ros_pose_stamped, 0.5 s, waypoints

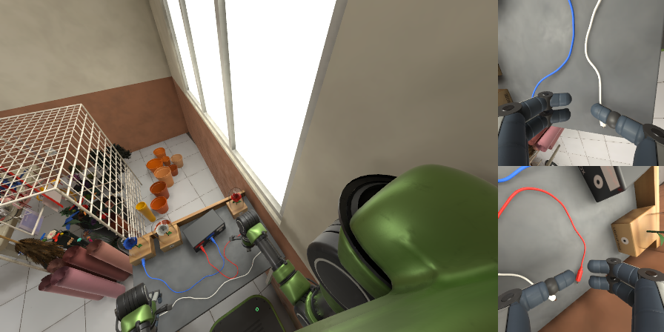R 405 -198 893, 42 -13 -90, 84 -31 44, 15, tips 0 -16 126, 12 17 129, -12 17 129. L 343 261 849, 32 -2 -95, -92 25 -31, 24, tips 0 21 129, 12 -20 131, -12 -20 131. Base. Camera 101 -40 1761, 61 -35 -72, -50 -87 0
right_pose: {position: {x: 0.4052, y: -0.1981, z: 0.8927}, orientation: {x: 0.796, y: 0.561, z: 0.137, w: 0.180}}
right_gripper: {position: 0.0155}
right_thumb: {thumb_x: 0.0000, thumb_y: -0.0160, thumb_z: 0.1262}
right_index: {index_x: 0.0115, index_y: 0.0165, index_z: 0.1286}
right_middle: {middle_x: -0.0115, middle_y: 0.0165, middle_z: 0.1286}
left_pose: {position: {x: 0.3427, y: 0.2608, z: 0.8495}, orientation: {x: -0.605, y: 0.780, z: -0.107, w: 0.122}}
left_gripper: {position: 0.0244}
left_thumb: {thumb_x: 0.0000, thumb_y: 0.0213, thumb_z: 0.1291}
left_index: {index_x: 0.0115, index_y: -0.0202, index_z: 0.1307}
left_middle: {middle_x: -0.0115, middle_y: -0.0201, middle_z: 0.1307}
base: {forward: 0.0000, left: 0.0000, turn_left: 0.000}

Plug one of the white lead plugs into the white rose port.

right_pose: {position: {x: 0.3264, y: -0.2570, z: 0.8809}, orientation: {x: 0.690, y: 0.700, z: 0.105, w: 0.149}}
right_gripper: {position: 0.0235}
right_thumb: {thumb_x: 0.0000, thumb_y: -0.0211, thumb_z: 0.1295}
right_index: {index_x: 0.0115, index_y: 0.0196, index_z: 0.1309}
right_middle: {middle_x: -0.0115, middle_y: 0.0196, middle_z: 0.1308}
left_pose: {position: {x: 0.3232, y: 0.3094, z: 0.8277}, orientation: {x: -0.707, y: 0.700, z: -0.043, w: 0.092}}
left_index: {index_x: 0.0115, index_y: -0.0208, index_z: 0.1309}
left_middle: {middle_x: -0.0115, middle_y: -0.0204, middle_z: 0.1310}
base: {forward: -0.0001, left: 0.0000, turn_left: 0.000}
